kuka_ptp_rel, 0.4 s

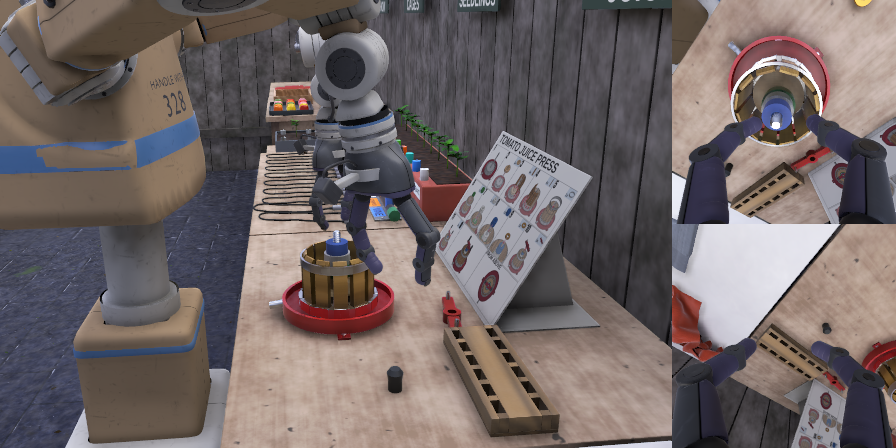R joints 119 52 -115 124 -73 2 33, 375 -321 256, 21 2 -98, -59 80 -11, 56, tips 0 -37 146, 0 36 146. L joints 106 9 -115 108 -64 7 55, 338 115 181, 1 0 -100, 67 74 0, 45, tips 0 31 146, 0 -31 146. Torso joints 591. Base. Camera 252 -998 533, 7 95 -31, 100 -9 -2

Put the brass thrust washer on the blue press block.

R: PTP_REL {A1 -0.08, A2 0.05, A3 -0.04, A4 -0.09, A5 0.06, A6 -0.06, A7 -0.13}
R: GRIP(56.7)
L: PTP_REL {A1 -1.36, A2 11.10, A3 -2.61, A4 6.87, A5 -0.18, A6 -4.97, A7 2.30}
L: GRIP(45.5)
